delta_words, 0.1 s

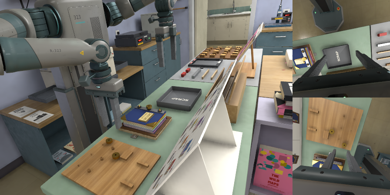R -163 350 561, 0 100 0, -90 0 44, 45. L 83 240 920, 0 100 1, 55 -1 84, 121. Camera 431, -5 42 90, 99 11 0

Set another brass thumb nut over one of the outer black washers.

R left 20 down 22 near 18 ccw 8 L right 0
